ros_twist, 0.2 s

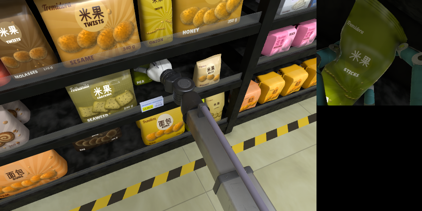R 786 723 531, 53 85 1, 85 -53 0, 73, tips 0 -50 147, 35 21 146, -36 21 147. Camera 198 373 1004, 59 31 -75, 41 -91 -6

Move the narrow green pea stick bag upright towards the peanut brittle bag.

twist: {linear: {x: -0.003, y: -0.019, z: -0.001}, angular: {x: 0.00, y: 0.00, z: 0.00}}
gripper: {position: 0.071}
thumb: {thumb_x: 0.000, thumb_y: -0.007, thumb_z: 0.001}
index: {index_x: 0.005, index_y: 0.001, index_z: 0.001}
middle: {middle_x: -0.007, middle_y: 0.003, middle_z: 0.002}
